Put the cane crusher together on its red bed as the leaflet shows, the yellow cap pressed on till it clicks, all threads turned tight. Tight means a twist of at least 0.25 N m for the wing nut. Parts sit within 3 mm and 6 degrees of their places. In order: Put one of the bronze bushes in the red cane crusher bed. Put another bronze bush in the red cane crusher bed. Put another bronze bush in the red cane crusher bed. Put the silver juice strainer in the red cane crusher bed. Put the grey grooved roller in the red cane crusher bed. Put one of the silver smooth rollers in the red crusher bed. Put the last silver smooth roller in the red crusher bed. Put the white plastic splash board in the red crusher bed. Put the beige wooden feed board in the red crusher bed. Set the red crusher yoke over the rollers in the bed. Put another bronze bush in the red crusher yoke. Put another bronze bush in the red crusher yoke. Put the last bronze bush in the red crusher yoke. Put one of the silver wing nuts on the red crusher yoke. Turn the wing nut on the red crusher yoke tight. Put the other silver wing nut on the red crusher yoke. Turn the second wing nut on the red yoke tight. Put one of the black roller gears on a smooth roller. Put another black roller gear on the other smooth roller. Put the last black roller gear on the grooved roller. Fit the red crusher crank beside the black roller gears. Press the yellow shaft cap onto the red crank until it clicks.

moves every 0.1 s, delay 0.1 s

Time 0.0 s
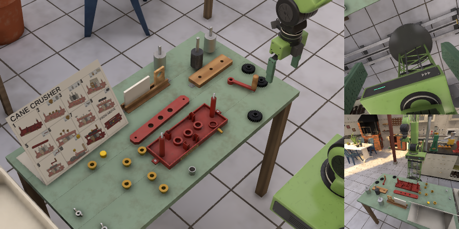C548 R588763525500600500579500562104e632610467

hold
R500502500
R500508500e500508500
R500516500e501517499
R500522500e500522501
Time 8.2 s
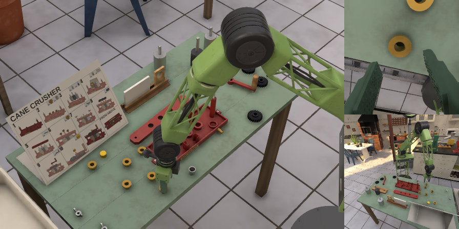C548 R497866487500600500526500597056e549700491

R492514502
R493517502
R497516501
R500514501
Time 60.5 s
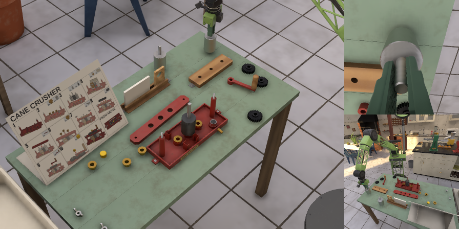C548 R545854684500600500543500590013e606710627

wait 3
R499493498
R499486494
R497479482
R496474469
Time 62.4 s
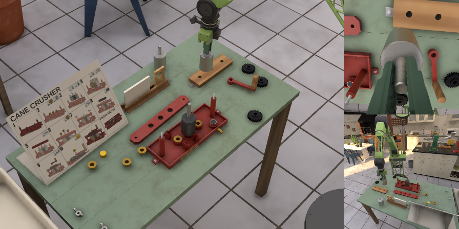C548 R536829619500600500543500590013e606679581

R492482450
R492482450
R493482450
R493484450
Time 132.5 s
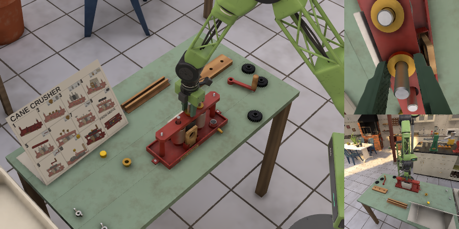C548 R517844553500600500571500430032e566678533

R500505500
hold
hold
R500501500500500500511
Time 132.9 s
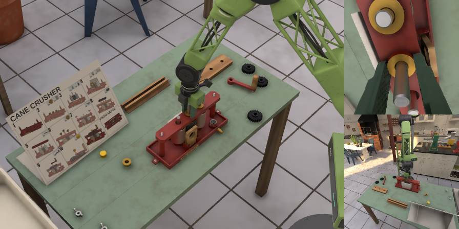C548 R517846553500600500571500430032e565679533

hold
hold
hold
R500496500500500500513
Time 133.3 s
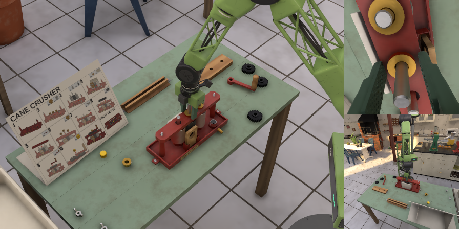C548 R517846553500600500571500430043e565679533

R500487499
R497478498
R491473494500499500500
R483476489500497500500
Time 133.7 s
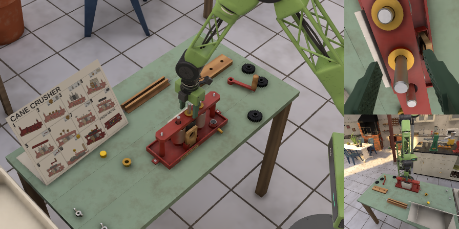C548 R517841553500600500571500430056e568676531

R473482483500495500500
R465490478500494500500
R459499474500493500500
R456505472500493500500
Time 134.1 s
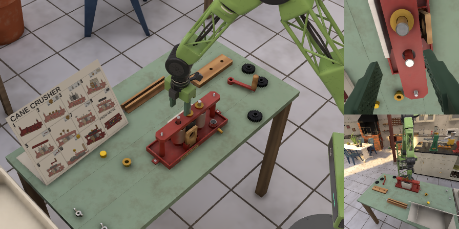C548 R506833546500600500576500435056e568674524

R454510472500493500500
R455513472500493500500
R456513471499493501500
R456514472499493501500
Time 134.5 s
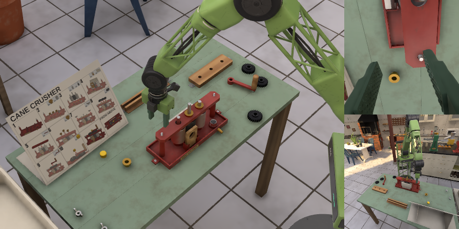C548 R486836533501600500582500443056e556683516

R458519473500493500500
R460524475500493501500
R465528478500494501500
R472532482500495501500
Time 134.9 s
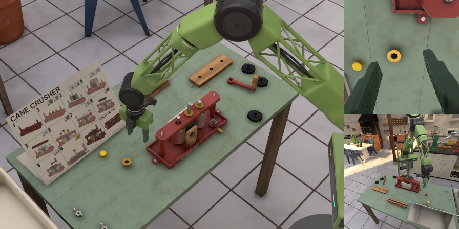C548 R468844521500600500588500453056e543694509

R478537486500497501500
R485537491500498500500
R492534495
R496525498500499501500
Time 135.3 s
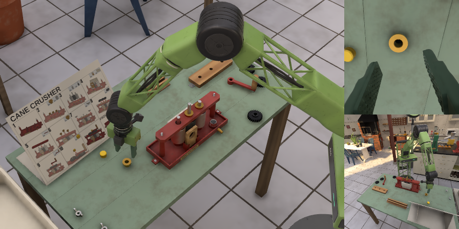C548 R458859515501600500590499457056e532708506

R500512500
hold
hold
hold
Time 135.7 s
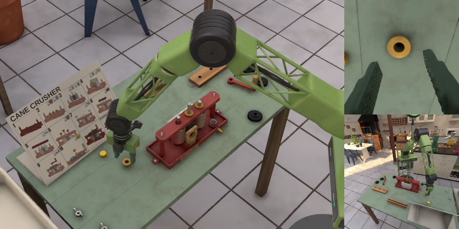C548 R458866514500600500591500458056e529712506

R501507504
R503513508
R503517507
R502516502
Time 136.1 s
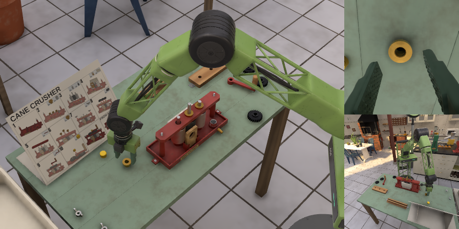C548 R458869516500600500591500458056e528714507

R500515500
R500512500
R500506500
hold
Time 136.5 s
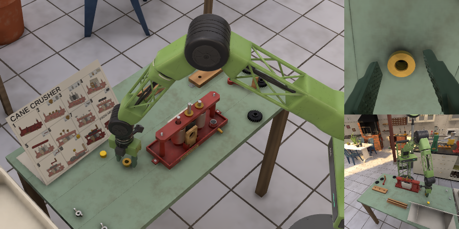C548 R458875517500600500591500458056e526718508

R500500500500501500466
hold
hold
hold
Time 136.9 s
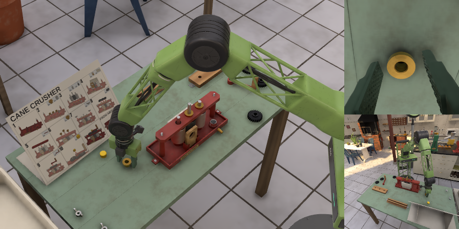C548 R458876517500600500590500457049e525718508

hold
hold
hold
hold
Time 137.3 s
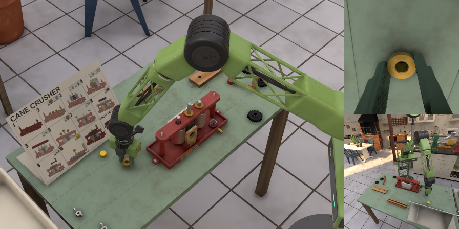C548 R458876517500600500590500457032e525718508

R500490500
R501477500
R504463502500499500500
R507455504
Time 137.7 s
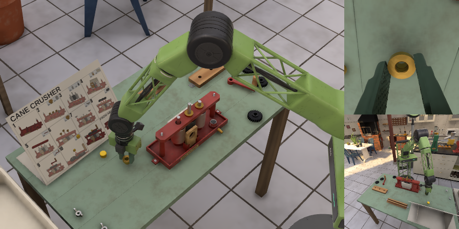C548 R459869517500600500591500458032e527715508

R513454507500499500500
R518457509500498500500
R523462513500497499500
R528465515500497499500
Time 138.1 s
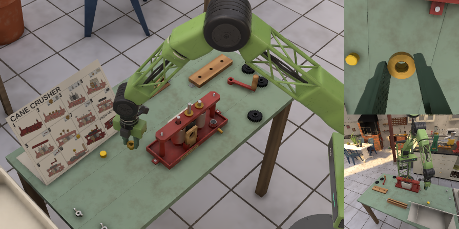C548 R465850520499600500592501460032e538700509

R533468518499497500500
R538472520500496500500
R542477522500495499500
R544480522500495499500
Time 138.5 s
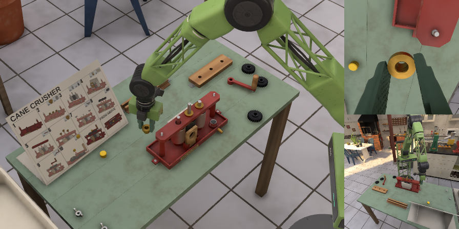C548 R480837529499600500594501465032e552686513

R545483523500496499500
R544486523500496499500
R539492521500496499500
R533498518500496500500
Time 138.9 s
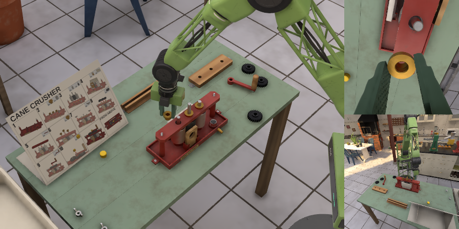C548 R499830539500600500596500472032e565675519

R521505511
R510510505
R502509501
hold
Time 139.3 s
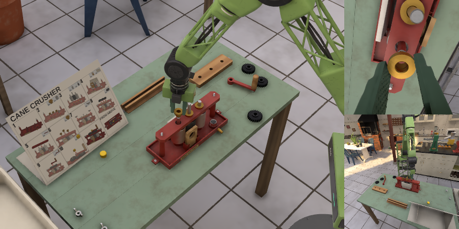C548 R507833543500600500597500474032e569673523

hold
R500500500
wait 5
R499501500
R499503500500499500500
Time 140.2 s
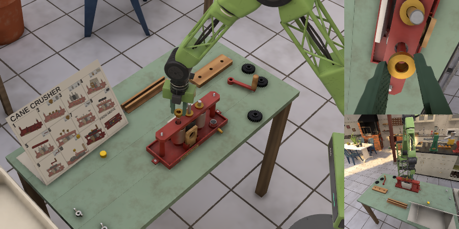C548 R507833543500600500597500474032e568674523

R500504500
R500504500
R500505500
R500506500
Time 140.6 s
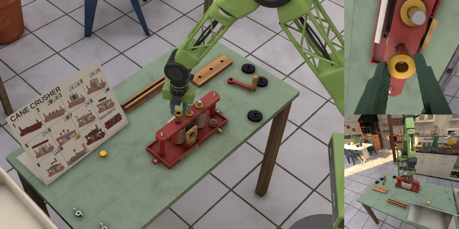C548 R507835543500600500597500475032e567675523

R500506500
R500505499
R500505499
R500506500
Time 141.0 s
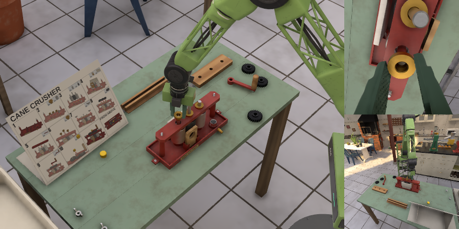C548 R507837543500600500597500475032e566676524

R500506500
R500506500
R500505500
R499506500
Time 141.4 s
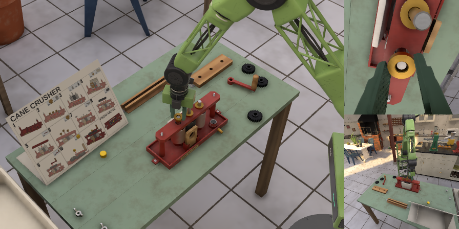C548 R507840543500600500597500475032e564678524

R500506499
R500505499
R500505500
R500505500
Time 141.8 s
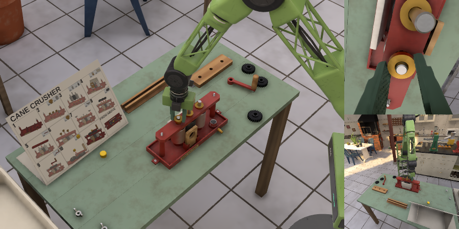C548 R507842543500600500597500475032e562679525

R499506500
R499506500
R500506500
R500504499
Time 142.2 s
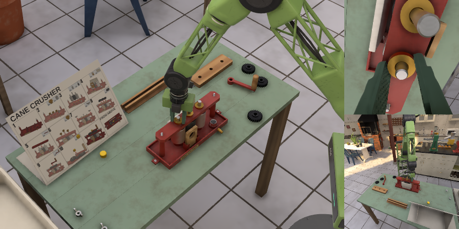C548 R507845543500600500597500475032e561681525

R500502499
hold
hold
R500500500
hold
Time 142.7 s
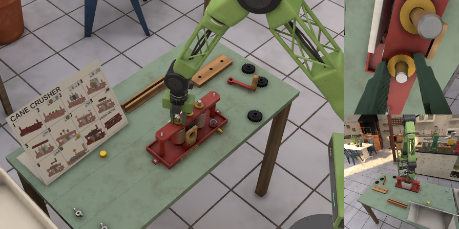C548 R507846543500600500597500475032e560681525

hold
hold
R500500500500500500511
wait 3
R500498500
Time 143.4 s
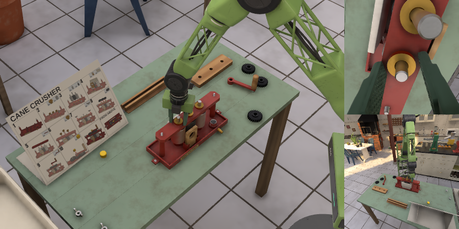C548 R507846543500600500597500475043e560681525

R499490500
R498481498
R494475493500498500500
R488476488500495499500
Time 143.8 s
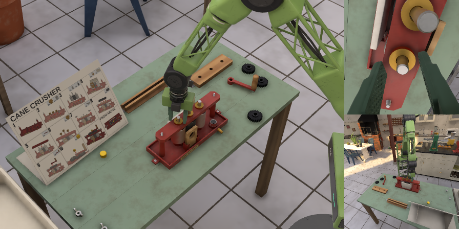C548 R506841542500600500597500475043e563679524

R479483482500492500500
R472492475500490500500
R467501468500487500500
R464508465500486500500
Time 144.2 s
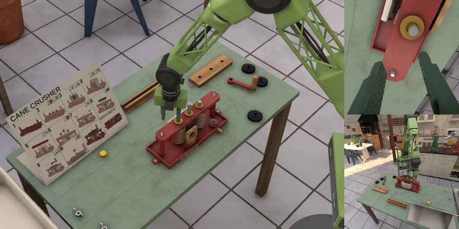C548 R498834534500600500599500486043e563677517

R462513465500486500500
R462515465500486500500
R463516465500486500500
R463517465500486501500
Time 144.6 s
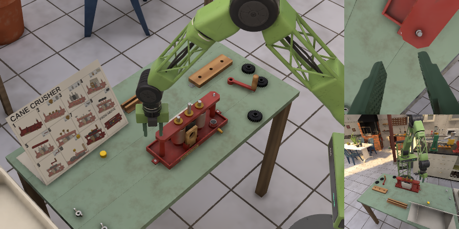C548 R482838519501600500600499507043e553684508

R463517465500485501500
R463517465500485501500
R463517465499486501500
R463516465499486500500
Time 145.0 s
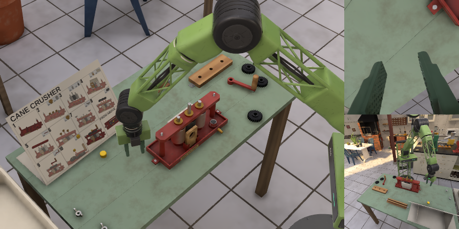C548 R466846503500600501596499529043e541695498

R463517465500486500500
R463517465500486501500
R463516466500486501500
R463516465500486500500
